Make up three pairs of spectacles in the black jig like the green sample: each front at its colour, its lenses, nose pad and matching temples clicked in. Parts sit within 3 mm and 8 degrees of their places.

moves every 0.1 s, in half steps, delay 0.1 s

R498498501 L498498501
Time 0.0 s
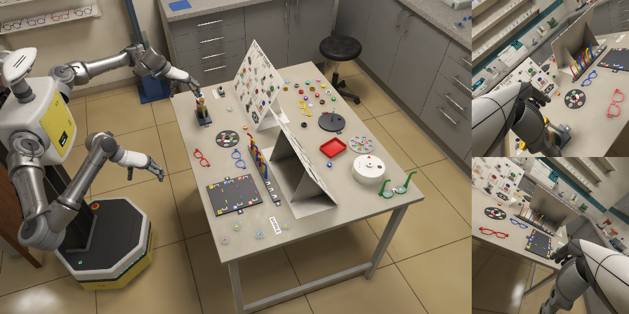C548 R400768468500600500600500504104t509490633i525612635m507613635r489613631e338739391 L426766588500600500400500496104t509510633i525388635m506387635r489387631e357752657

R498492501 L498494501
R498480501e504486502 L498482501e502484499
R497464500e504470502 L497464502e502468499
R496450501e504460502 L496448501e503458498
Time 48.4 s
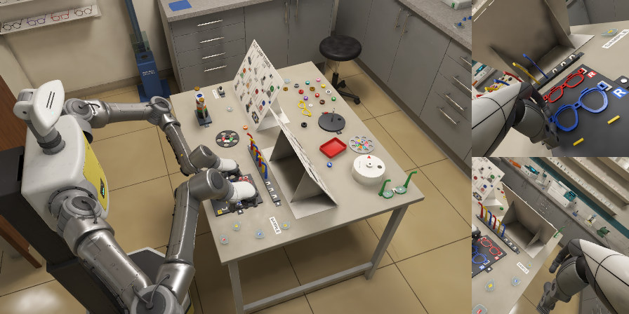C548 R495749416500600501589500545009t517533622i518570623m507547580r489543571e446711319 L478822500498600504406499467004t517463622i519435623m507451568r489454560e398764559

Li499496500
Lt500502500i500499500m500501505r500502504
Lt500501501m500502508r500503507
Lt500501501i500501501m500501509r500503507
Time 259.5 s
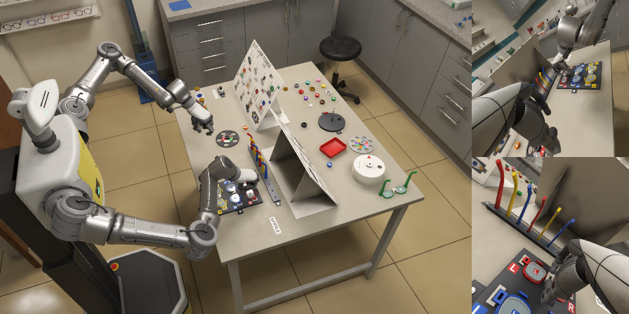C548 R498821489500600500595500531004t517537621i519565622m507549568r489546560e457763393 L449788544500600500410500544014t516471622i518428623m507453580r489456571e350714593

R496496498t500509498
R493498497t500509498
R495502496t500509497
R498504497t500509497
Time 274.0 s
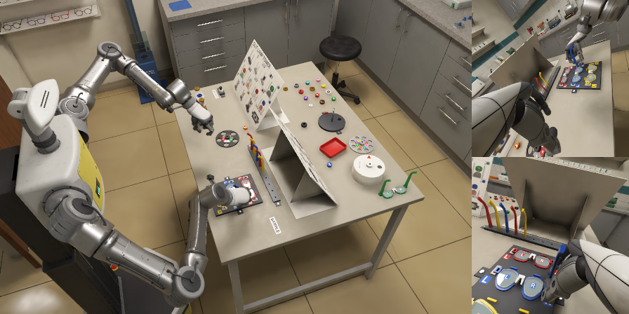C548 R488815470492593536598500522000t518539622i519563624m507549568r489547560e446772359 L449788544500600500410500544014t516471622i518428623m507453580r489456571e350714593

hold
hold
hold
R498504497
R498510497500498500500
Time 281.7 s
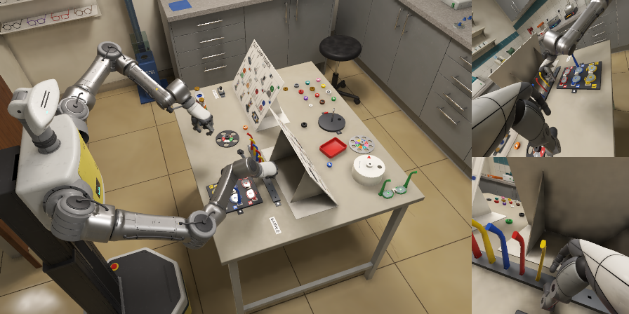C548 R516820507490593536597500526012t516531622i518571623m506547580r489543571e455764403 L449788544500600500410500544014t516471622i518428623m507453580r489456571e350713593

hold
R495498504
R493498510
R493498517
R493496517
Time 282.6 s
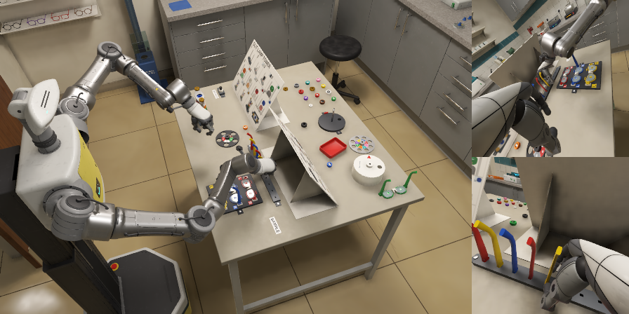C548 R515820513490593536597500526012t516531622i518571623m506547580r489543571e454764409 L449788544500600500410500544014t516471622i518428623m507453580r489456571e350713593

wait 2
Rt500501500i500499500
Rt501504500i500496500
hold
Rt501504500i500496500
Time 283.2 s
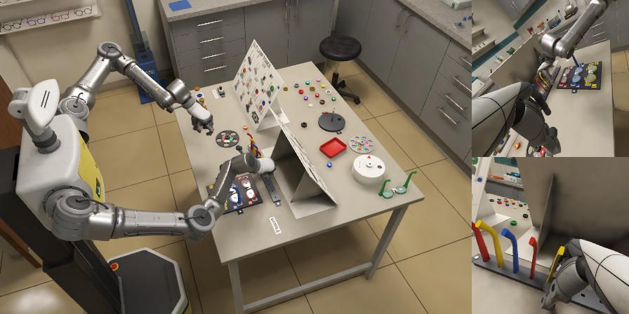C548 R515820513490593536597500526011t517532622i518570623m506547580r489543571e453764409 L449788544500600500410500544014t516471622i518428623m507453580r489456571e350713593

Rt501504500i501495500
Rt501504500
Rt500504500i500495500
Rt501504500i500495500
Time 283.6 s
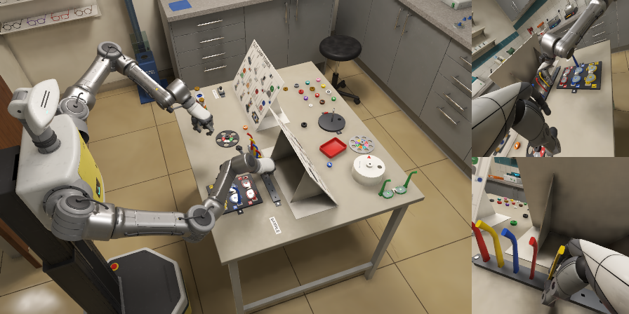C548 R515820513490593536597500526003t517537622i519565624m506547580r489543571e453764409 L449788544500600500410500544014t516471622i518428623m507453580r489456571e350713593

Rt500501500i500499499
Rt500503499i501496498m500500499r500500499
Rt500507497i501493496m500500496r500500497
Rt500508497i501492496
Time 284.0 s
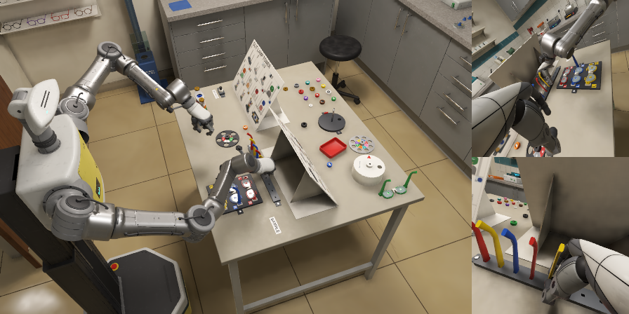C548 R515820513490593536597500526001t518538622i519564624m506547580r489543571e453764409 L449788544500600500410500544014t516471622i518428623m507453580r489456571e350713593

Rt500509497i501492496m500500496r500500497
Rt500508498m500500497r500500497
Rt500508497m500500497r500500497
Rt500508497m500500497r500500497
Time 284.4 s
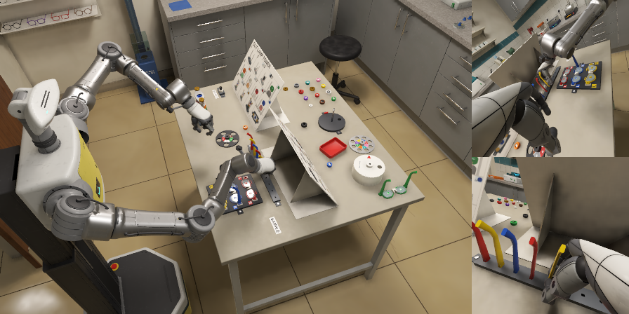C548 R515820513490593536597500526000t518539622i519562623m507547575r489543567e453764409 L449788544500600500410500544014t516471622i518428623m507453580r489456571e350713593

hold
R499496498t500508497m500500497r500501497
R499490498t500508497m500500497r500501497
R498484497t500508497m500500497
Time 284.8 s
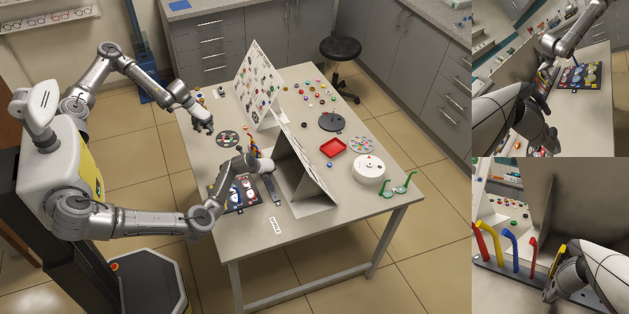C548 R515820513490593536597500526000t518539622i519562623m507547572r489543564e453764409 L449788544500600500410500544014t516471622i518428623m507453580r489456571e350713593

R498476494t500508497m500501498r500501498
R501474487t500508497
R505472466t500508497m500502499r500502499
R507476441t500508497e516490444
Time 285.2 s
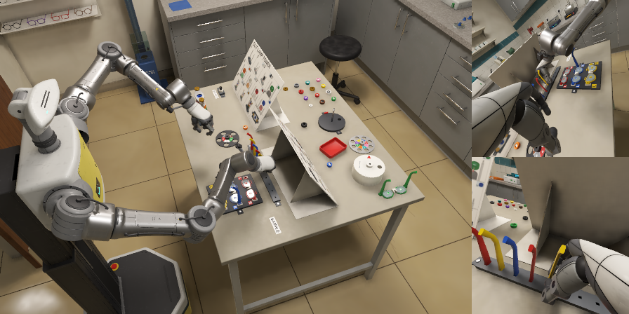C548 R515816512490593536597500526000t518539622i519562623m507548569r489545561e455763407 L449788544500600500410500544014t516471622i518428623m507453580r489456571e350713593

R509486420t500508497e515494425
R505494408t500508497e509500417
R494498406t500508497e501506413
R480498408t500508497i501493497e496508412
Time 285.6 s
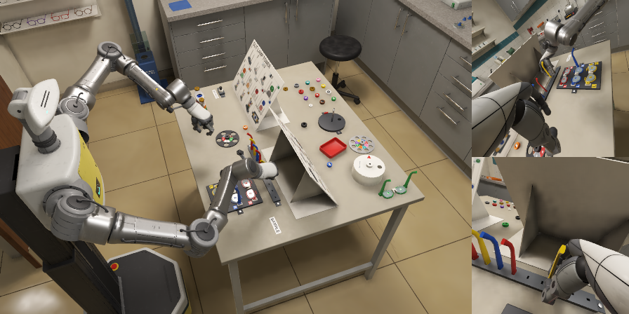C548 R517813498491593536597500526001t518539622i519562623m507549568r489546560e457762392 L449788544500600500410500544014t516471622i518428623m507453580r489456571e350713593

R467500413t500508497e490510411
R457500417501500502500t500508497e484510413
R448500422t500508497e479510416
R440500427t500508497e477508423
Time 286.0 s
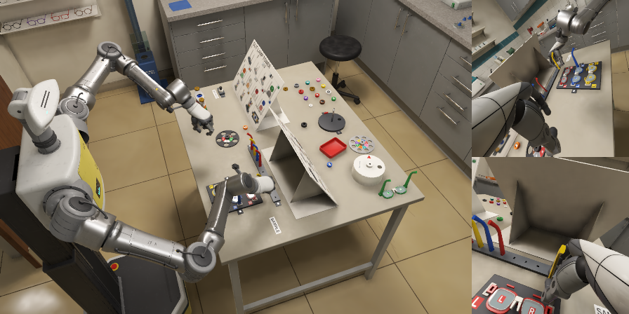C548 R511813480491593536597499525001t518539622i519563623m507549568r489546560e455765372 L449788544500600499410500544014t516471622i518428623m507453580r489456571e350713593

R434500436498500501500t500508497e474510430
R430500444t500508497e473510438
R427500457t500508497e472512448
R425500468501500502500t500508497e473512460
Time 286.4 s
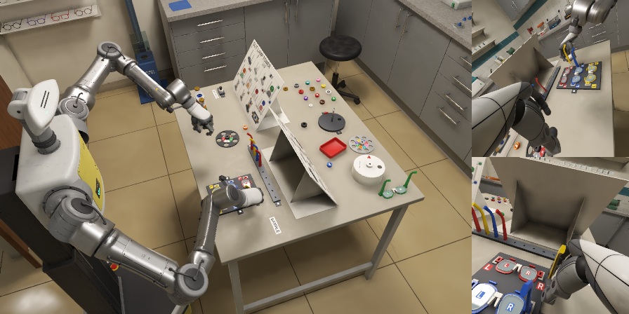C548 R498813466491593536597499525001t518539622i519563623m507549568r489546560e449767356 L449788544500600500410500544014t516471622i518428623m507453580r489456571e350713593

R423500479t500508497
R423500489t500508497
R425502495t499508497
R430502502t499508497
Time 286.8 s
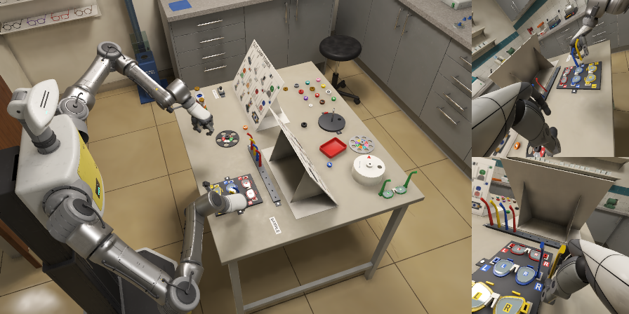C548 R483813462491593537597499524001t518539622i519563623m507549568r489546560e443771349 L449788544500600500410500544014t516471622i518428623m507453580r489456571e350713593

R451506511t499508497
R474508519t499508497e501512522
R491506514t499508497e506504518
R496502505t499508497e504500509
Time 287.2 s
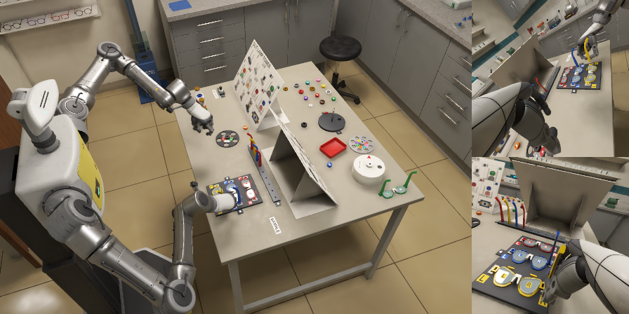C548 R472814464491593537597500525001t518539622i519563623m507549568r489546560e440775350 L449788544500600500410500544014t516471622i518428623m507453580r489456571e350713593

Rt499508497e502498503
R498498497500500500500t499508497
Rt499508497
R499498498t499508497
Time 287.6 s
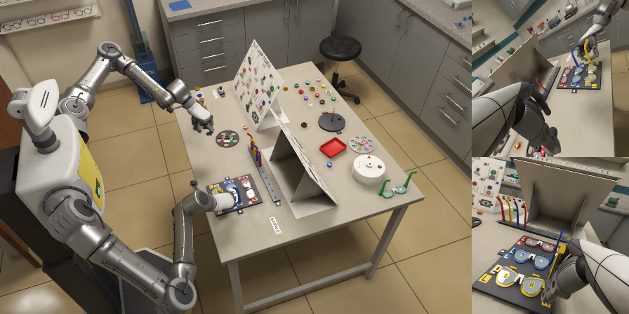C548 R472815464491593536597500525001t518539622i519563623m507549568r489546560e440775351 L449788544500600500410500544014t516471622i518428623m507453580r489456571e350713593

Rt499508497
Rt499508497
Rt499508497
R496502501500502500500t499508497
R495508504t499508497
R495510504t499508497
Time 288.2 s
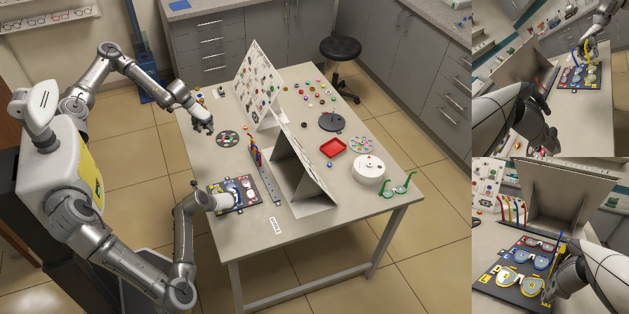C548 R472815465491593536597500524001t518539622i519563623m507549568r489546560e440776351 L449788544500600500410500544014t516471622i518428623m507453580r489456571e350713593

R497508500t499508497
Rt499508497
Rt499508497
R499500498t499508497
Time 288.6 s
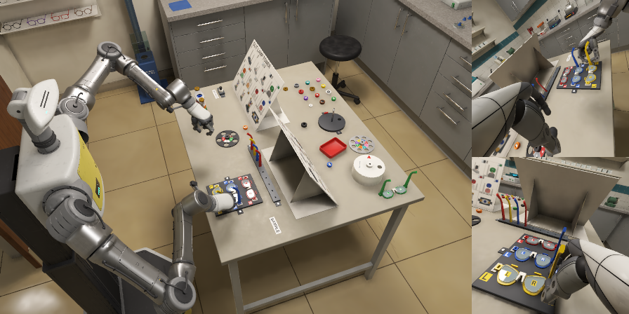C548 R471817465491593536597500524001t518539621i519563623m507549568r489546560e439777352 L449788544500600500410500544014t516471622i518428623m507453580r489456571e350713593

Rt499508497
Rt499508497
Rt499508497
Rt499508497
Rt499508497
Rt499511496i502490496
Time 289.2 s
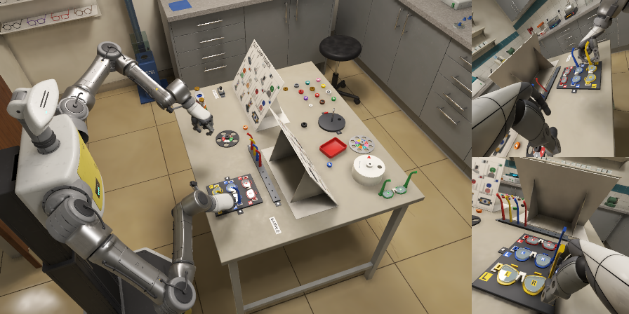C548 R471817465491593536597500524001t518539621i519562623m507549568r489546560e439777352 L449788544500600500410500544014t516471622i518428623m507453580r489456571e350713593

Rt500518493i503483492m500499501r500500501
Rt501524490i504478488
R499504498t501524489i503479487
R500508497t501525489m500500499r500500499
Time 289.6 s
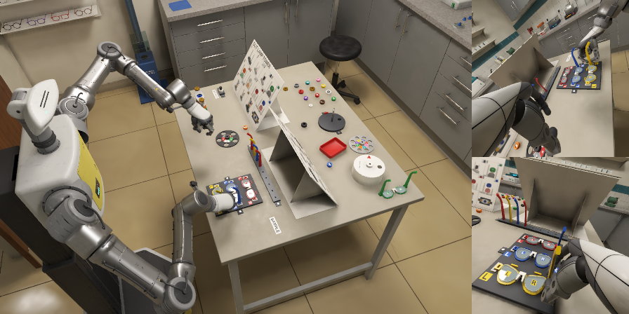C548 R471817465491593536597500524000t518539622i522561623m507548569r489546561e439777352 L449788544500600500410500544014t516471622i518428623m507453580r489456571e350713593

R500514497t501525488m500501499
R499516498t501525488
R499516498t501525489
R499520498t501525489
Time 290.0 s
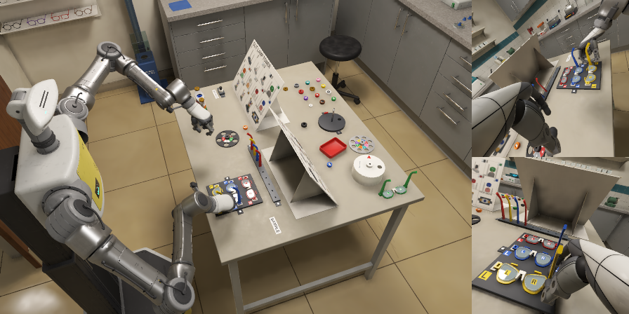C548 R471818465491593537597500524000t518539621i520561623m507549568r489546560e439778352 L449788544500600500410500544014t516471622i518428623m507453580r489456571e350713593

R499524498t501525490
R499526498t503524490i504478487
Rt503524491
Rt503524491i504478487
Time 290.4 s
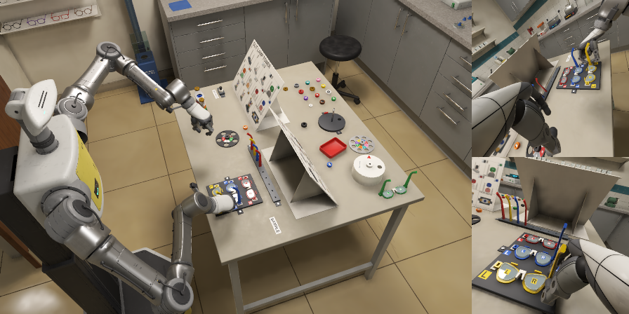C548 R471819465492593537597499524001t518538620i520562622m507549568r489546560e438778352 L448788544500600500410500544014t516471622i518428623m507453580r489456571e350714593

Rt502524491
Rt502524491
Rt502524491
R499524498t502525491
Rt502519494i503483491
R499518498t501506499i501494498
R499512498t500499500i499500500
R499506498i499501500
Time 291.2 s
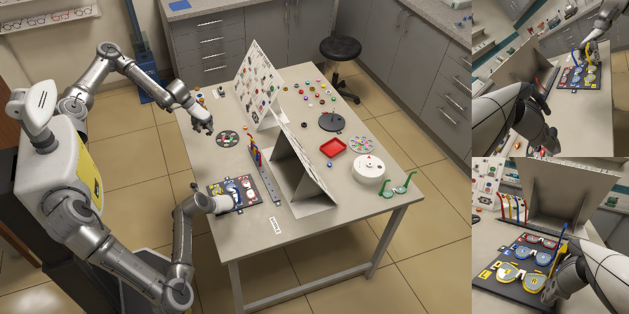C548 R471819465491593537597500524001t518538620i520561622m507549568r489546560e438778352 L449788544500600500410500544014t516471622i518428623m507453580r489456571e351714593

R499500498t500499500
Rt500499500i500501500
R498494497t500497500i500503500
Rt500496501i500504500
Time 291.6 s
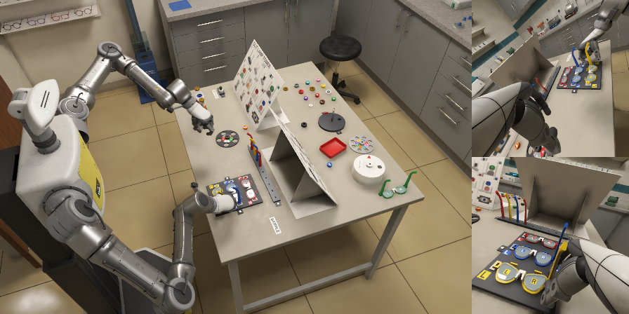C548 R472819465491593536597500524004t517535620i519563623m507549568r489546560e438778352 L449788544500600500410500544014t516471622i518428623m507453580r489456571e350713593

Rm500500501r500500501
Ri499505500m500499505r500498505
Rt500499501i499504501m500499506r500499506
Rt500499501m500500506r500499506
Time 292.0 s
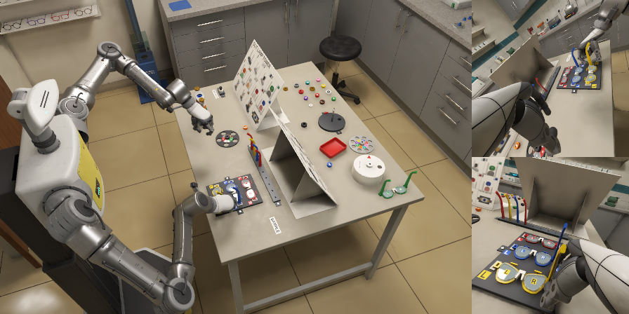C548 R472819465491593536597500524010t517532621i519567623m507549569r489546562e438778352 L449788544500600500410500544014t516471622i518428623m507453580r489456571e350713593

Rt500499501m500500506r500499506
R498498497t500499501i500501500m500499506
R501496484r500499503
R512494472m500500502r500500502e505482476
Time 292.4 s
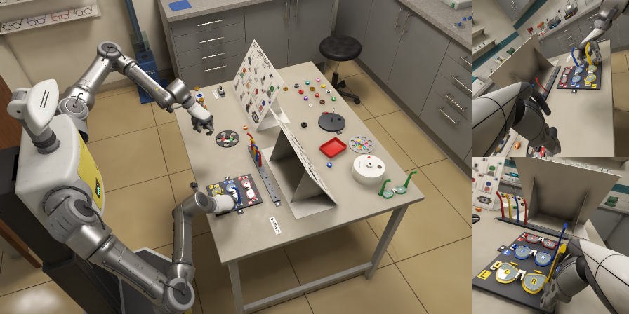C548 R472819465491593536597500524012t517531622i518570624m507548577r489544570e438778352 L449788544500600500410500544014t516471622i518428623m507453580r489456571e350713593

R537492473m500500501r500500501e515472479
R564492483m500500501e524470495
R590496502e533470515
R605498518e541470537
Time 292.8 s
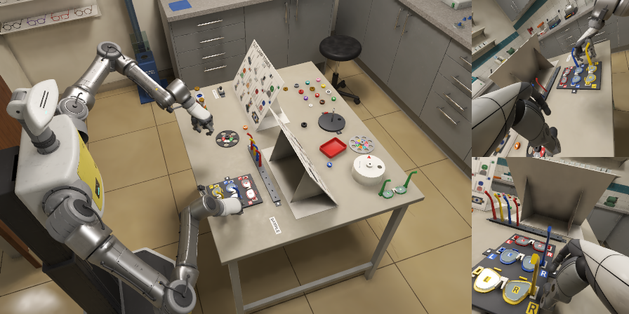C548 R481818461491593536597500524012t516531622i518571623m507547580r489544571e440774349 L449788544500600500410500544014t516471622i518428623m507453580r489456571e350713593

R604496541e545476559
R597494558e545482579
R586494574e541486594
R573496583500500497500e535488603
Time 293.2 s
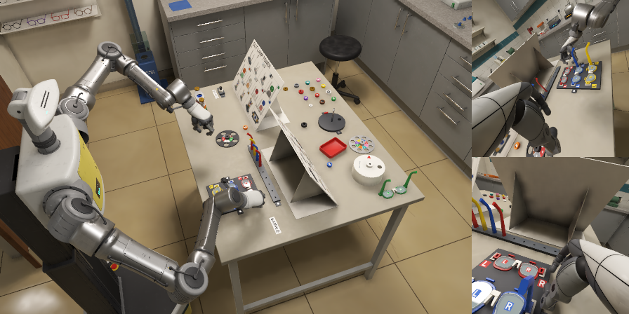C548 R503818470490593536597501524012t516531622i518571623m507547580r489544571e450768360 L449788544500600500410500544014t516471622i518428623m507453580r489456571e350714593

R560496590e527488609
R546496590
R530496589
R516498587
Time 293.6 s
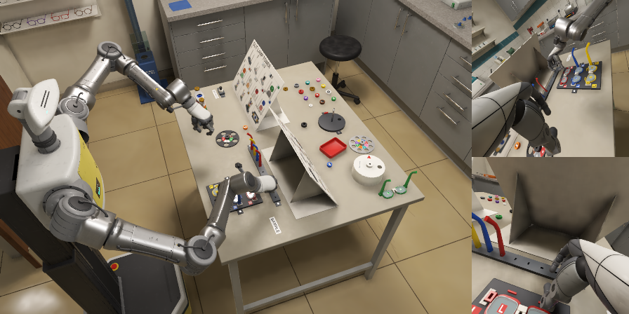C548 R515818489490593536597501525012t516531622i518571623m507547580r489544571e456765381 L449788544500600500410500544014t516471622i518428623m507453580r489456571e350713593

R501496583
R490498579502500499500
R487500574e491492580
R486502569e489490577
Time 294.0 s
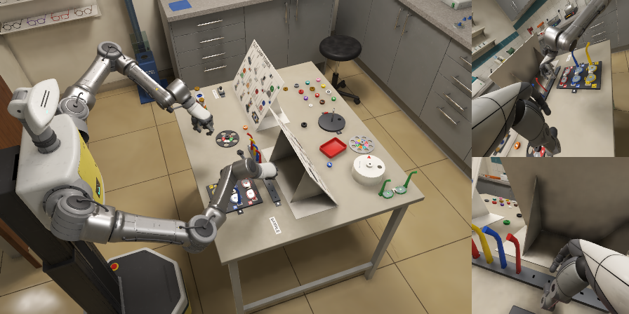C548 R516818504490593536597501525012t516531622i518571623m507547580r489544571e455764399 L449788544500600500410500544014t516471622i518428623m507453580r489456571e350713593

R488508551500500497500
R487512534
R492508513
hold
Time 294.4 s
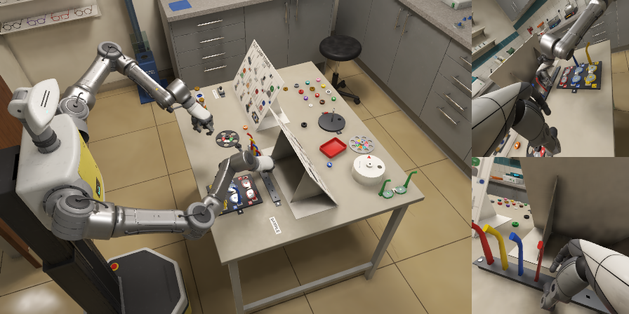C548 R514820516490593536597500525012t516531622i518571623m507547580r489544571e453763411 L449788544500600500410500544014t516471622i518428623m507453580r489456571e350713593

hold
hold
R499498498
hold
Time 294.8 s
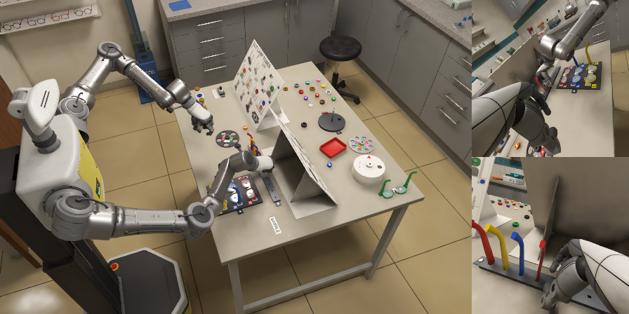C548 R514820516491593537597500525012t516531622i518571623m507547580r489544571e453764412 L449788544500600500410500544014t516471622i518428623m507453580r489456571e350713593

hold
hold
R498498497
hold
R498498497
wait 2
R495498504
R493498510
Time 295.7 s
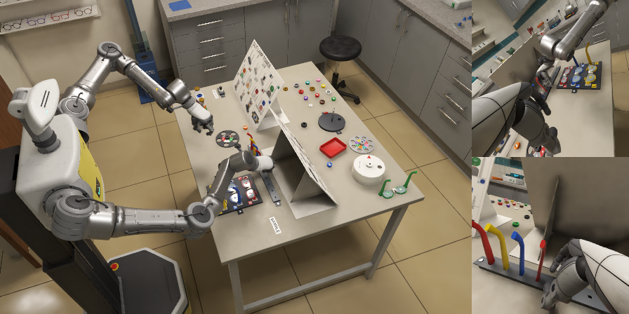C548 R514820517491593537597500525012t516531622i518571623m507547580r489544571e453764412 L449788544500600500410500544014t516471622i518428623m507453580r489456571e350713593

R492496516500498500500
R492496516
R492496516500498500500
R492496513
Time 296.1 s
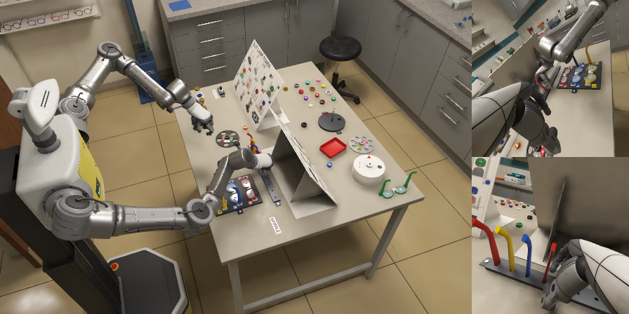C548 R512820520490593536597500526012t516531622i518571623m507547580r489544571e452763415 L449788544500600500410500544014t516471622i518428623m507453580r489456571e350713593

hold
R497498500
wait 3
Rt500503500i500497500
Rt501505500i500495500
